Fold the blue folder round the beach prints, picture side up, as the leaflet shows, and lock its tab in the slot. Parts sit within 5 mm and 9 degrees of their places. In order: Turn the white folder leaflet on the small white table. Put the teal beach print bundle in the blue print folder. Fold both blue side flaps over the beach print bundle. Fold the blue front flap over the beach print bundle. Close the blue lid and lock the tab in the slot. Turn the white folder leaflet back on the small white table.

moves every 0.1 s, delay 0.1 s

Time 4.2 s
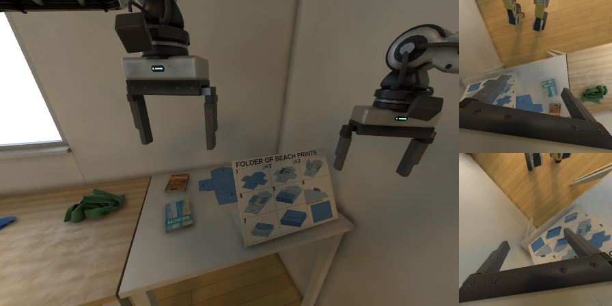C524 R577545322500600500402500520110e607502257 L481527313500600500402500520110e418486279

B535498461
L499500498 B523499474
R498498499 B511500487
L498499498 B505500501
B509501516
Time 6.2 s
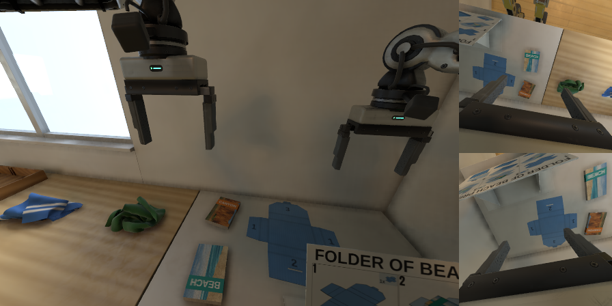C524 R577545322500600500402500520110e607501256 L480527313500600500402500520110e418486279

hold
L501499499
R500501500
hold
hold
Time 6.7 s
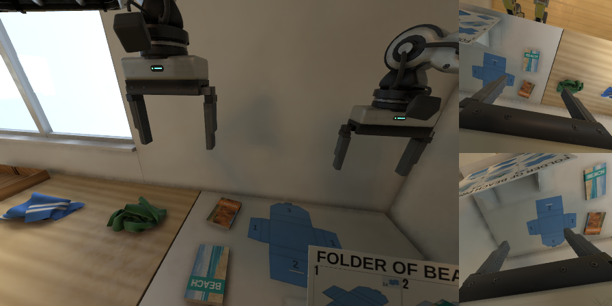C524 R577545322500600500402500520110e607502258 L481527313500600500402500520110e418486280

hold
R501501497500513501500 L501510501500487500500
R502503494500526501500 L502519503500474500500
R503504492501530501500 L503522503500470500500
R503503492501530501497 L503522503500470500500e499503504
R503503492501530501500 L502523502500470500500e499504504
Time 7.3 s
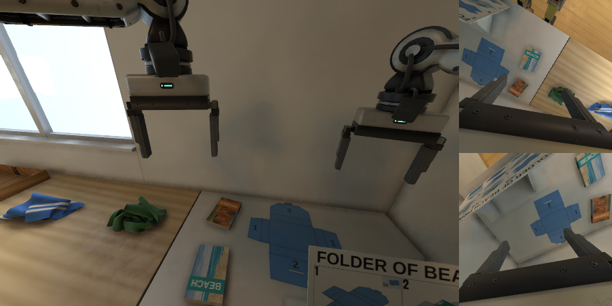C524 R578546320499600501416498554110e610501254 L482534314500600500401500483110e418486281

R503503493501531501500 L502523503500470500500e500503503
R503503492501531501500 L502522503500470500500e500506507
R503503492501530501500 L503522503500470500500
R503504493501530501500e503495489 L503523503500470499500
R503504492501530501497e502494489 L502522503500470500500e500507507
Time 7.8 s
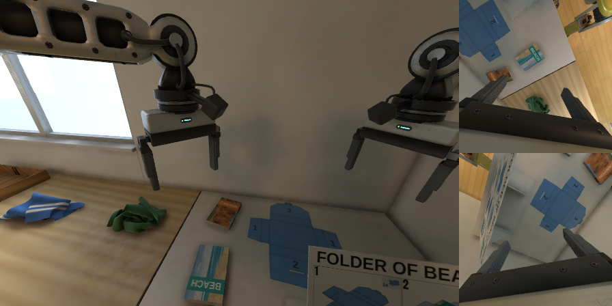C524 R580548315498600504459496591107e612499248 L483547316500600500427500432110e419488283

R503503492501530500500 L502521502500470500500e501507508
R503503493501530500500 L503522502500470500500e503504506
R503503492502530500500e505501492 L503523503501470500500e502507508
R503503492502530500500e507505494 L503522503500470500500
R503504493501531500500 L502522503500470500500e502507508
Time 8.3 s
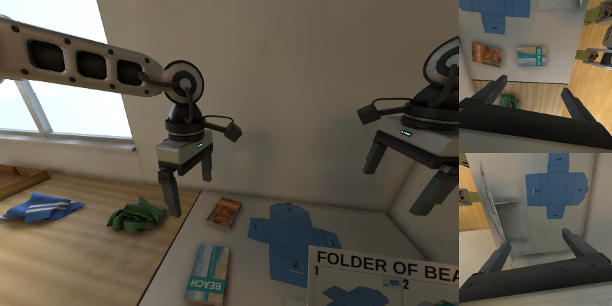C524 R581550312501600507510493599104e614498244 L484558317500600500470500405110e420491287

R503504493501531499497 L502522502500470500500e502509509
R503503492501530499500e504503496 L502522503500470500500e501511510
R503503492501530499500e505505497 L503522503501470500500e502511510
R503504493501530499500e501500497 L503522503500470500500e501512510
R502503493501530499500 L502522503500470500500e502512510
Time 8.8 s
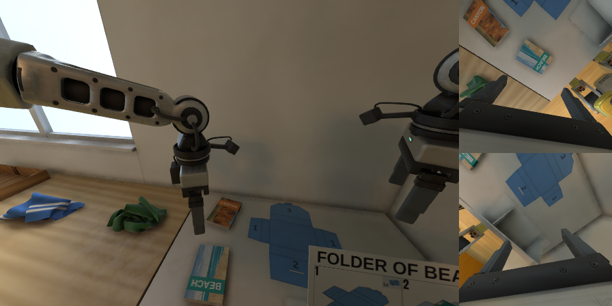C524 R583552307506600507563491577101e616500241 L485571319500600500527500404110e421496292

R502503492501530499500e502502499 L502522503500470500500e504509509
R503503492501531499497e503504500 L503523502500470500500e503512509
R504504492500531499500e500500499 L503523503501470500500e504511509
R503504492500530499500e498496498 L503522503501470500500e504510508
R502503492500530499500e500500500 L502521503500470500500e503514509
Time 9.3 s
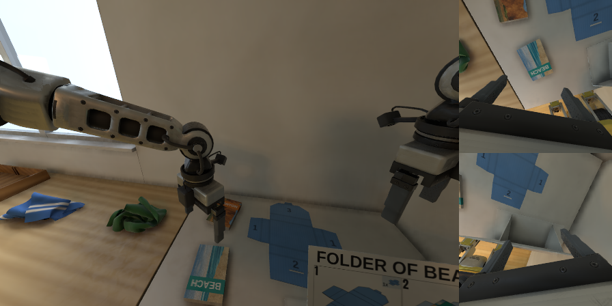C524 R585554303511599503595488529098e616499240 L487583320500600500575500434110e423503297

R503503493500530498500e502504502 L502522503500470499500e502516510
R504504493500530498500 L503523503500470500500e504512508
R503504492500531499497 L503521502500472500500e502515508
R503503492500531499500 L502512501500483500500e500514506
R502503493499530499500 L500504501
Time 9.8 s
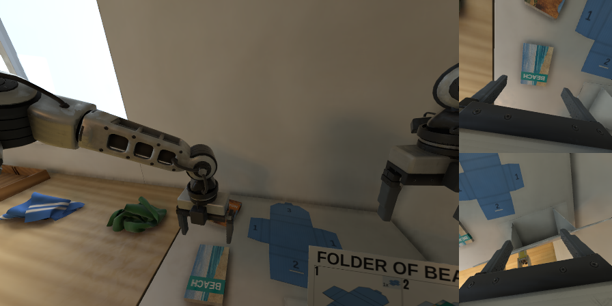C524 R586556299514599496595486472095e617500240 L488595322500600500599500484110e426511302

R502503492499530499500e503505501
R503504492499530499500e504507501 L500500500500500500500
R504504492499530499500
R503503492499530499497
R503503493499530499500
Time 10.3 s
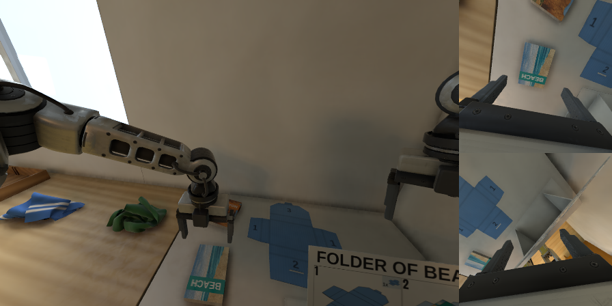C524 R588558294510599486560483422095e618501239 L488596322500600500599500489110e425512303

R503504493498530499500e506508498
R503504492498531499500
R503504492499531500500
R503503492499530500500e507508492
R502503493498528500497e508512494
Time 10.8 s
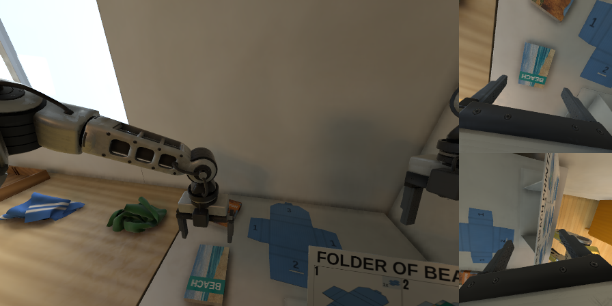C524 R590560290501598480506480402092e621505236 L488596322500600500599500489110e425512303

R502502496499517500497
hold
hold
R499500500500500500500
hold
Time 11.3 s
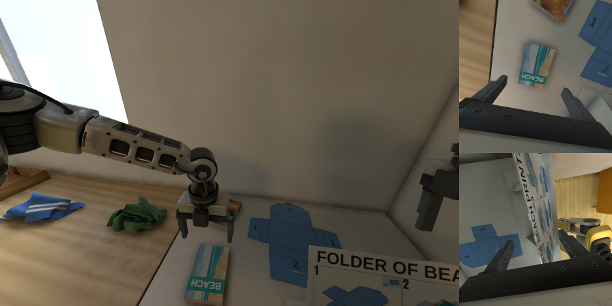C524 R590560288497598479486479403089e623507234 L488596322500600500599500489110e425512303

hold
hold
R500511497494500501500
R499523493488500502500
R499525493486501502500 L500500500
R499521494487501502500
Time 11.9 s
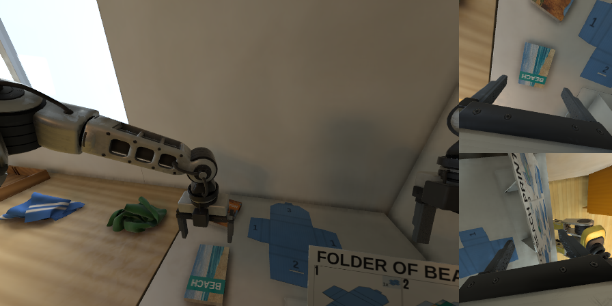C524 R590568286495594466485465407089e622509239 L488596322500600500599500489110e425512303

R499519494487500502500
R499517495488500502500
R500510498493500501500
R500503499497500500460
R500499499500500500460
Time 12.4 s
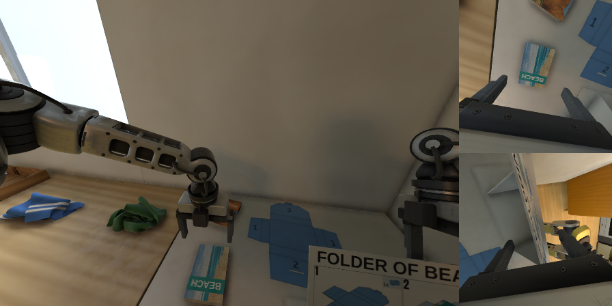C524 R589575284492586450486450415087e620511246 L488596322500600500599500489110e425512303

R500499500500500500460
R500500501500500500460
R500500501500500500460
R500500500500500500482
hold
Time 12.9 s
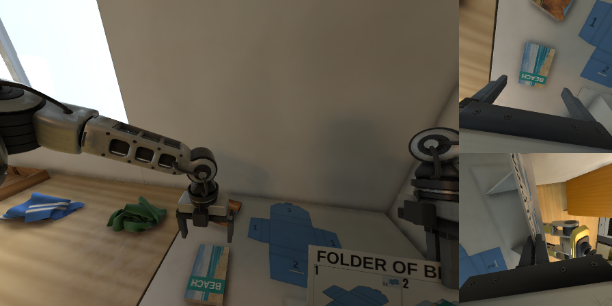C524 R589574284492587450486450415002e620511247 L488596322500600500599500489110e425512303

hold
R501500500
R501494500
R500487500
R500482502500497500500
R500481505500493500500
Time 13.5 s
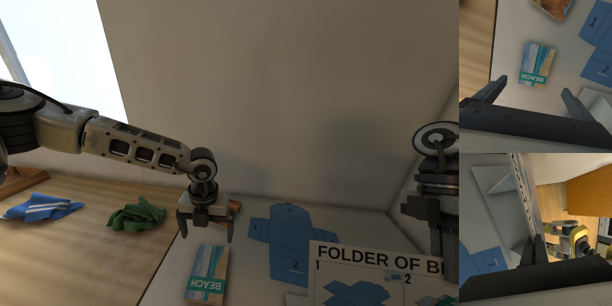C524 R590571284492587451487450414003e620510246 L488596322500600500599500489110e425512303

R501483508500488500500
R502487511499483500500
R503493513499479500500e487492515
R503498514500477500500
R505499515500477500500
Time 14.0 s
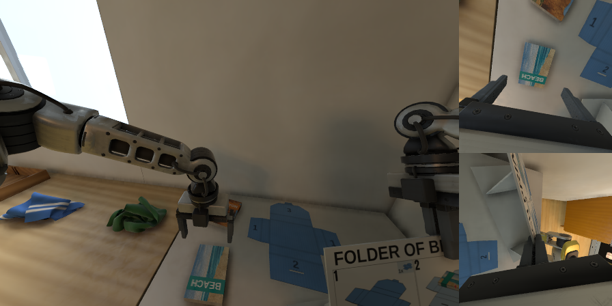C524 R591565291510587451518450415003e614506252 L488596322500600500599500489110e425512303

R507499515499476500500
R509499515499475500500
R510500515500475500500
R513500515500475500500
R516499514499475500500
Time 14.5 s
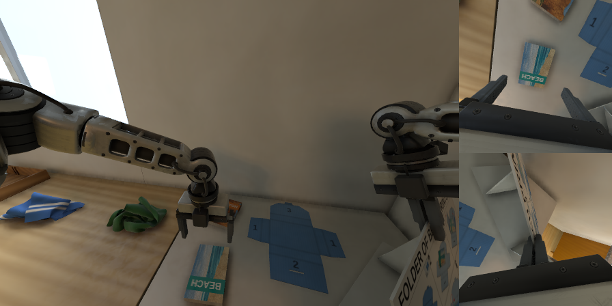C524 R596565299532587462555450433003e611506257 L488596322500600500599500489110e425512303

R519499513499475500500
R522499512500476500500
R525499511500476500500e507499490
R528499510499477499500
R528502509499479499500
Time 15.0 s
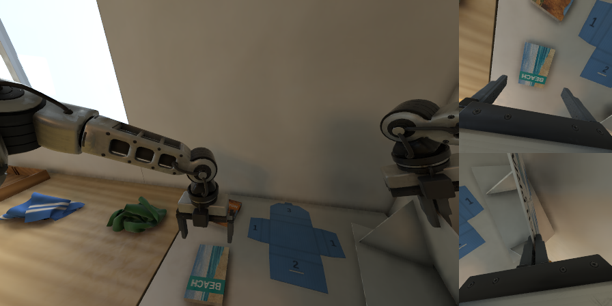C524 R608565306545587479578450463003e614507254 L488596322500600500599500489110e425512303

R527505507500482500500
R522509505500487500500
R515513503499492500500
R507516502499496500500
R502515501
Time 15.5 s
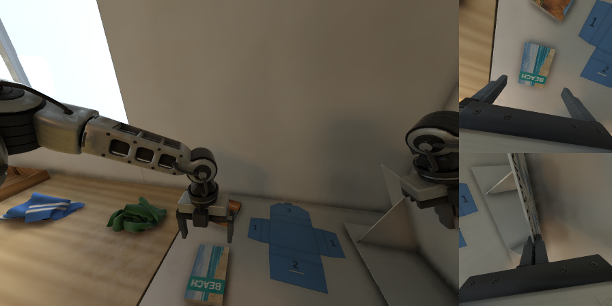C524 R620571309549587491586450485003e619511248 L488596322500600500599500489110e425512303

R500511499500500499500
R500507499
hold
R499501500500500500540
R500501500500500500540
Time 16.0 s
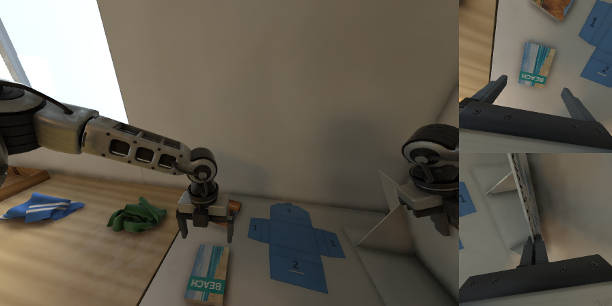C524 R620575309549587491585450485004e620513248 L488596322500600500599500489110e425512303

R500501500500500500540
R500500500500500500540
R500500500500500500540
R500500500500500500516
hold
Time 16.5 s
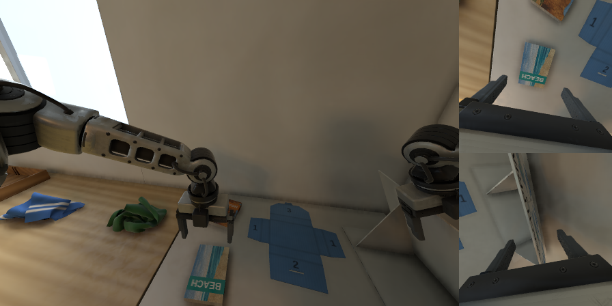C524 R620575309549587491585450485090e620513248 L488596322500600500599500489110e425512303

hold
R499498500500500501500
R496486500502500509500
R493472501503500517500
R493465501504500520500
R496464501504500522500
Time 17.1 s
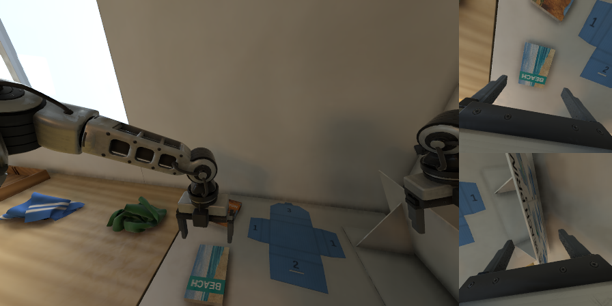C524 R618567309534594494593466484090e622512243 L488596322500600500599500489110e425512303

R503463500504500524500e504497486
R508464499504500525500
R506477499503500516500
R502493499
R500500500
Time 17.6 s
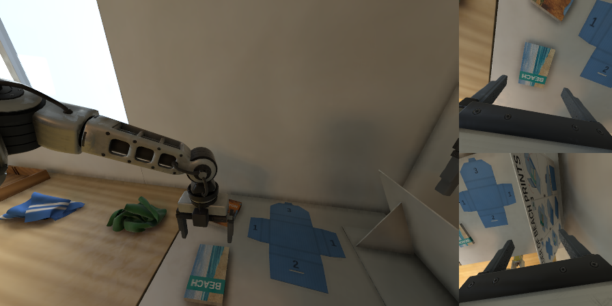C524 R619550309498600501599503483090e624512238 L488596322500600500599500489110e425512303

hold
R498501504499499500500 L500503500
R487503523499491500500 L500516500
R475504543499482500500 L500530500
R469507551498479499500 L499537501e502523509
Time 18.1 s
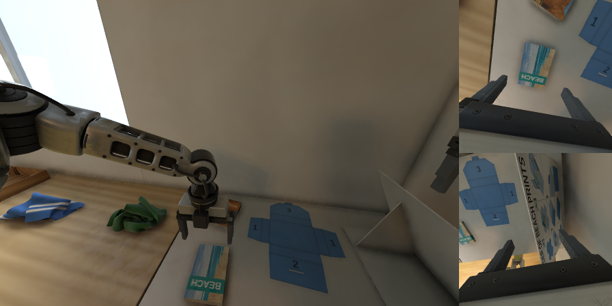C524 R615551316498600500600502492090e618510249 L488601322500600500599500489110e426515305

R470509550499478499500 L499538501501500500500e502528509
R474514544499478500500 L500537500
R478521538499478500504 L500534500e503523506
R483531530500478499500 L500521500e500516503
R487538522500479499507
